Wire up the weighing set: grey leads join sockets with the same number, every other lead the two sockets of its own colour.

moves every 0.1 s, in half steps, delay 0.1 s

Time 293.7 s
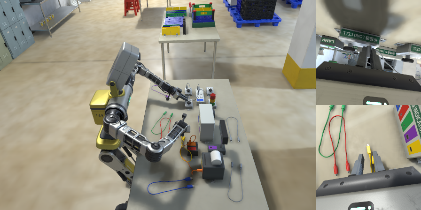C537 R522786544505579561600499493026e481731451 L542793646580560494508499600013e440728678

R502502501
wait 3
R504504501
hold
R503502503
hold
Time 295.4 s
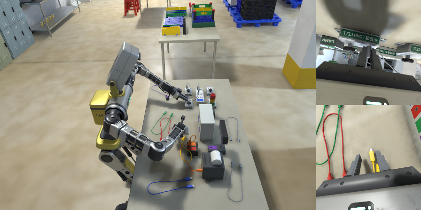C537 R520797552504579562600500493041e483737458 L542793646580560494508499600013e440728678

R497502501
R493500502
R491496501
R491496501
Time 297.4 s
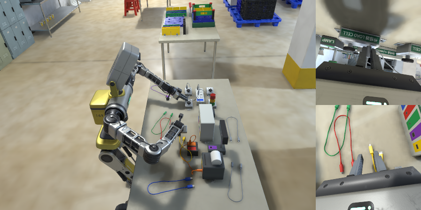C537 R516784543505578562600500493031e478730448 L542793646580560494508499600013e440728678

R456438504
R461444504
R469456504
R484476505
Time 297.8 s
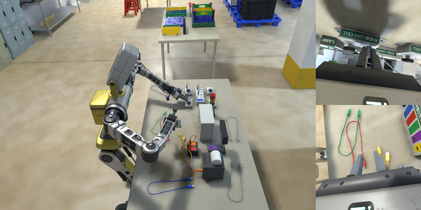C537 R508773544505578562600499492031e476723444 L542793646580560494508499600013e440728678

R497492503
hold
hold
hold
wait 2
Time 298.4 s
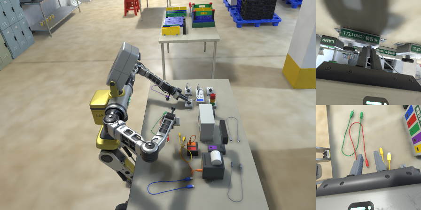C537 R505769544505578562600500493031e476721444 L542793646580560494508499600013e440728678

R500498506501500503500
R496494511506502506500
R494488517511504510500e500498500
R492480525515504511500e502492501
R490472530518506515500e501498503
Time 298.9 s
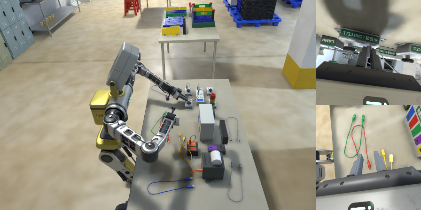C537 R505768546503577564600503492031e476722444 L542793646580560494508499600013e440728678

R488464536523508518500e501502503
R491458539528510522500e501502503
R492450542531512527500e502500501
R498438544535516528500e501502503
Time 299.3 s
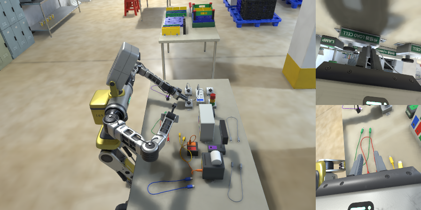C537 R502760553498564577597519488031e476721444 L542793646580560494508499600013e440728678

R503434541538518532500e500504500
R510428539541520537500e502498501
R522424535540524539500e502500501
R532418530541528541500e503504505
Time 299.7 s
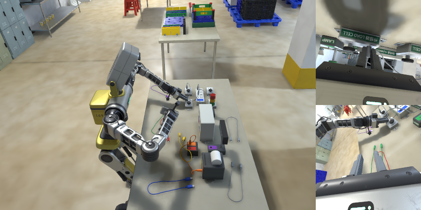C537 R502746562496539592588545484031e477721445 L542793646580559494508499600013e440728678

R544422521542532546500e501504503
R555430512539536549500e501506503
R566436503535538552500e502502501
R573446495535540554500e502500501
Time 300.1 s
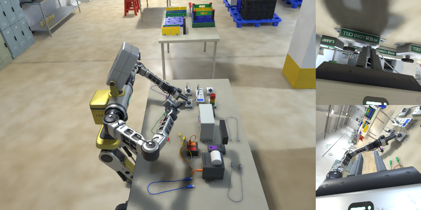C537 R510729566511512599564575484031e477721445 L542793646580560494508499600013e440728678

R579464484532542557500e499504502
R581480478529542560500e501506503
R581502472525542565500e503506505
R574518468521542564500e503504505
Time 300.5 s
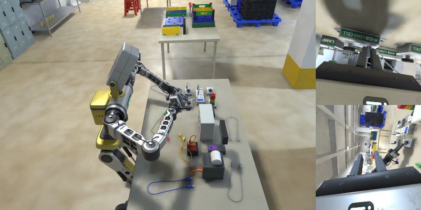C537 R526720563539499592523597491031e478721446 L542793646580560494508499600013e440728678

R564536466515540564500e503502503
R551552466510538566500e503502503
R537562466507536568500e503498503
R520570466503532566500e502496501
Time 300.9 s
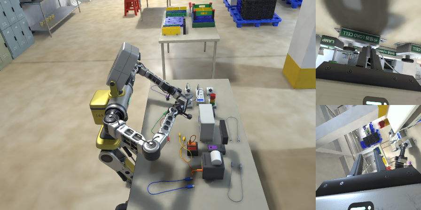C537 R539725556560510579480598502031e478722447 L542793646580559494508499600013e440728678

R504576470499528565500e502498501
R488576473496524564500e503500503
R474574477494520563500e503498503
R463570477492516561500e501502503
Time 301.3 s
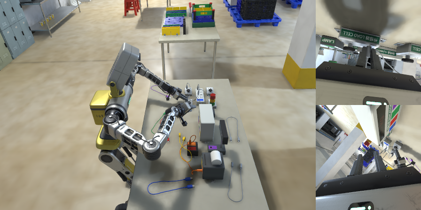C537 R541742548563544564434574514031e479722447 L542793646580559494508499600013e440728678

R454562480492512556500e501500503
R448554485491508554500e503498503
R446546486490506549500e503498503
R445534488490504543500e503502505
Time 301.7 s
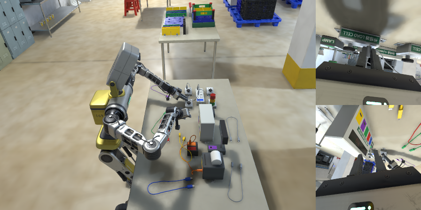C537 R530755544544571555411541519031e479722447 L542793646580559494508499600013e440728678

R446528491491502539500e501504503
R450522492492500535500e502498501
R458516492494500530500e502496501
R466510495494500523500e501502503
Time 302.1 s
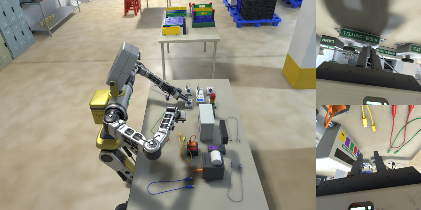C537 R519761541522584549403514519031e479722448 L542793646580559494508499600013e440728678

R473508497496498520500e501502503
R482506498496498513500
R490506499
R497502501499500502500
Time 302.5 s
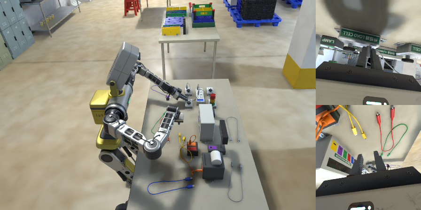C537 R512763540509588546402501518031e479722448 L542793646580559494508499600013e440728678

hold
hold
R506502502500500500495
R517512499500498500500
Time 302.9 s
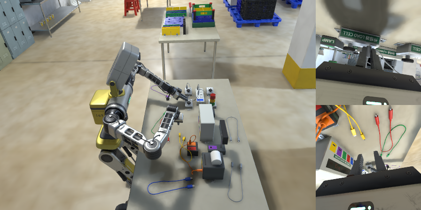C537 R511763540509588546402500518031e479722448 L542793646580559494508499600013e440728678

R530526497499494502500
R550544496499490502500
R563558496500486500500
R556568497500484500500
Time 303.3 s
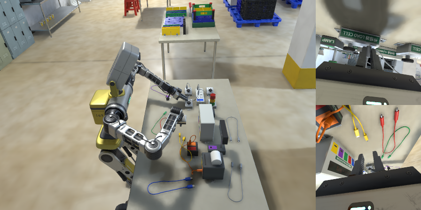C537 R518768539506588547401500514026e481725450 L542793646580559494508499600013e440728678

R537570502500486500500
R520558504
R509540505498498499500
R503520503498498499500
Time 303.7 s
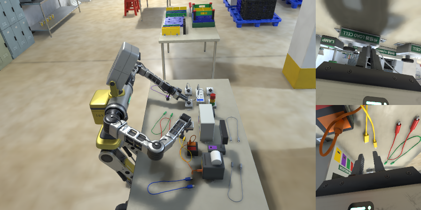C537 R526780539502588547400499504026e482732455 L542793646580559494508499600013e440728678

hold
hold
hold
R503514505496508492500
